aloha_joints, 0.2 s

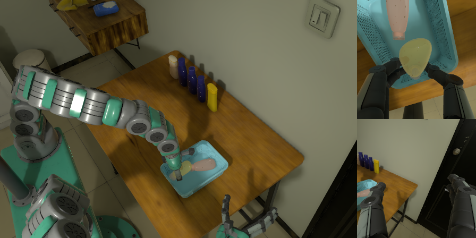R joints 47 13 24 27 53 22 -72, 584 -492 292, 86 50 -7, 50 -82 28, 126, tips 0 -75 146, 12 74 147, -12 74 147. L joints -18 12 -27 23 54 16 90, 507 -162 81, 11 -3 -99, -31 -95 0, 28, tips 0 22 145, 12 -23 146, -12 -23 146. Camera 255 -806 1194, 26 61 -75, 88 -47 -7
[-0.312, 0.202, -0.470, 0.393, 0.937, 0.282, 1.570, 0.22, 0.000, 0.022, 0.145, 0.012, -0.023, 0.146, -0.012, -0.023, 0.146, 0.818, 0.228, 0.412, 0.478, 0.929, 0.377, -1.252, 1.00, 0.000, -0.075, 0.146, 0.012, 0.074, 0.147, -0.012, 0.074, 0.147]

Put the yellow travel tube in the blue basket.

[-0.254, 0.230, -0.481, 0.366, 0.897, 0.297, 1.625, 0.10, 0.000, 0.016, 0.143, 0.012, -0.019, 0.145, -0.012, -0.019, 0.145, 0.818, 0.228, 0.412, 0.478, 0.929, 0.377, -1.251, 1.00, 0.000, -0.075, 0.146, 0.012, 0.074, 0.147, -0.012, 0.074, 0.147]
